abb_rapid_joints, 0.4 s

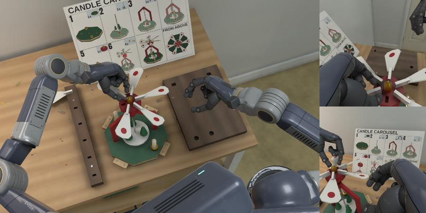R joints 88 82 -85 126 87 -39 49, 430 -163 266, 10 67 -74, 99 0 14, 29, tips 15 25 124, 24 69 125, 6 69 125, -10 40 66, -21 39 59. L joints 26 84 -77 61 119 -74 -15, 537 14 236, -44 -29 -85, -55 84 0, 8, tips 15 -30 124, 16 -62 125, 6 -43 74, -10 -40 66, -21 -39 59. Torso joints 641. Base. Camera -37 88 1307, 42 -14 -90, -32 -95 -1
T_ROB_R: MoveAbsJ [87.7,82.1,-84.8,125.9,87.2,-39.1,49.3], vmax, fine, tool0;
T_ROB_R: g_MoveTo 29.5;
T_ROB_R: Set_thumb [15.1,24.6,124.3];
T_ROB_R: Set_index [24.1,69.0,125.5];
T_ROB_R: Set_middle [6.1,69.0,124.9];
T_ROB_R: Set_ring [-9.6,40.2,65.8];
T_ROB_R: Set_little [-20.9,38.5,59.1];
T_ROB_L: MoveAbsJ [25.9,84.1,-76.6,61.3,119.2,-73.6,-15.2], vmax, fine, tool0;
T_ROB_L: g_MoveTo 8.1;
T_ROB_L: Set_thumb [15.0,-29.8,124.3];
T_ROB_L: Set_index [15.5,-62.3,125.4];
T_ROB_L: Set_middle [6.5,-43.4,74.3];
T_ROB_L: Set_ring [-9.7,-40.4,66.0];
T_ROB_L: Set_little [-21.3,-39.0,59.5];
Set_torso [641.4];
Set_base [0.0,0.0,0.0];

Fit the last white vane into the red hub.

T_ROB_R: MoveAbsJ [87.6,82.1,-84.9,125.9,87.1,-39.1,49.5], vmax, fine, tool0;
T_ROB_R: g_MoveTo 29.7;
T_ROB_R: Set_thumb [15.3,24.7,124.3];
T_ROB_R: Set_index [24.0,68.7,125.4];
T_ROB_R: Set_middle [6.1,69.1,124.9];
T_ROB_R: Set_ring [-9.7,40.1,65.8];
T_ROB_R: Set_little [-20.8,38.4,58.2];
T_ROB_L: MoveAbsJ [32.1,87.3,-75.7,63.8,119.7,-72.2,-8.9], vmax, fine, tool0;
T_ROB_L: Set_thumb [15.0,-30.8,124.3];
T_ROB_L: Set_index [15.4,-63.2,125.5];
T_ROB_L: Set_middle [6.4,-43.5,73.7];
T_ROB_L: Set_ring [-9.7,-40.3,65.4];
T_ROB_L: Set_little [-21.0,-38.9,59.6];
Set_base [0.1,0.0,0.0];
